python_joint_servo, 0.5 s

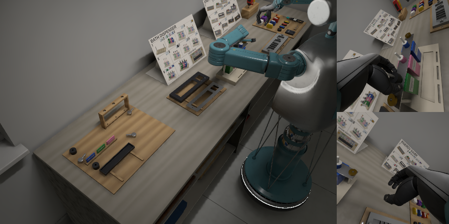R joints 114 37 -105 89 -103 58 -133, 617 -168 243, -1 0 -100, 98 20 -1, 28, tips 15 25 124, 24 68 126, 7 68 125. L joints 98 45 -96 113 58 -62 57, 525 142 162, -1 1 -100, -94 33 1, 34, tips 16 -22 124, 24 -71 125, 6 -72 125. Torso joints 292. Base. Camera -560 1183 1139, 61 -34 -72, -48 -87 1
right.servo_j([1.989, 0.641, -1.827, 1.555, -1.802, 1.016, -2.314])
right.gripper.move(0.028)
right.move_thumb(0.015, 0.025, 0.124)
right.move_index(0.024, 0.068, 0.126)
right.move_middle(0.007, 0.068, 0.125)
left.servo_j([1.707, 0.791, -1.674, 1.969, 1.004, -1.083, 0.996])
left.gripper.move(0.034)
left.move_thumb(0.016, -0.022, 0.124)
left.move_index(0.024, -0.071, 0.125)
left.move_middle(0.006, -0.072, 0.125)
torso.move(0.292)
base.move(0.000, 0.000, 0.000)

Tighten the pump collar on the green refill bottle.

right.servo_j([1.988, 0.640, -1.828, 1.554, -1.803, 1.015, -2.313])
left.servo_j([1.659, 0.472, -1.617, 1.830, 0.930, -1.809, 2.004])
left.move_thumb(0.016, -0.023, 0.124)
